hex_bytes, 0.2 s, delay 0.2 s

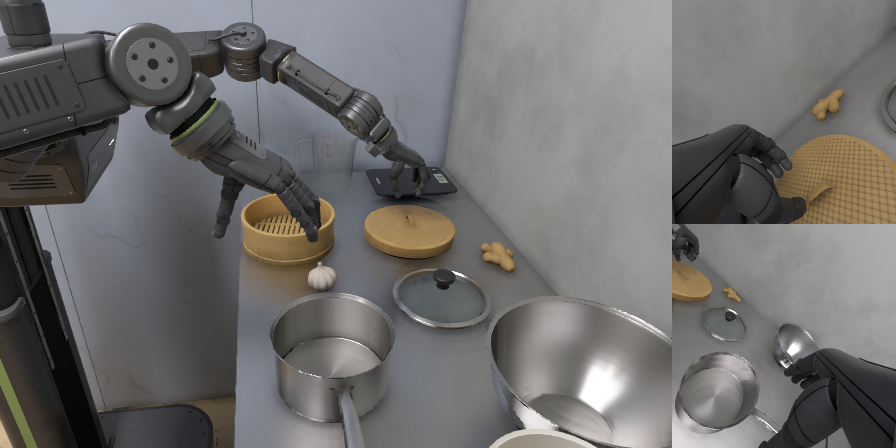R -73 273 478, 0 100 0, 99 0 15, 81, tips 13 -10 103, 18 89 104, 3 90 105, -11 90 102, -24 88 86. L 164 455 961, 7 100 1, -99 7 -15, 30, tips 13 -19 105, 18 -61 106, 3 -61 105, -10 -61 102, -23 -63 92. Camera 570, 1 49 87, 100 -2 0

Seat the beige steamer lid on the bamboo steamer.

8017FA7FE800800800000800800800800800800800800800800800800800800800801800800800800800A28800800800800800800800800800800800800800800800
